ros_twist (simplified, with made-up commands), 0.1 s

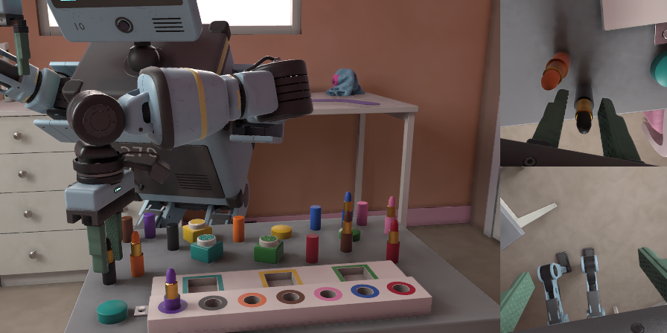R 455 -166 302, 0 0 -100, 0 -100 0, 110. L 634 133 40, 0 0 -100, 100 0 0, 32. Base. Camera 1234 485 346, -94 -22 -25, -22 98 -1

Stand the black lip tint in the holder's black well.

right_twist: {linear: {x: 0.000, y: 0.000, z: 0.000}, angular: {x: 0.00, y: 0.00, z: 0.00}}
right_gripper: {position: 0.110}
left_twist: {linear: {x: -0.001, y: -0.002, z: -0.006}, angular: {x: 0.00, y: 0.00, z: 0.00}}
left_gripper: {position: 0.032}
cmd_vel: {linear: {x: 0.000, y: 0.000}, angular: {z: 0.00}}
